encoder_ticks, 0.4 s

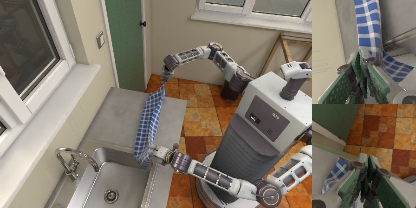R joints 101 112 -91 120 71 -106 135, 327 -654 1073, -6 -35 -94, -75 63 -19, 2. L joints 67 5 -59 67 82 -55 -98, 688 -215 1071, 20 -81 -56, -49 41 -77, 2. Torso joints 364. Camera 974 276 2090, -35 -56 -75, -85 52 1
3201,3317,1016,3411,2851,839,3588,2,2808,2106,1382,2814,2979,1428,933,2,364

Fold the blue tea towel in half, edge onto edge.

3195,3432,943,3544,2817,913,3637,0,2737,2203,1357,2946,2983,1436,961,5,362
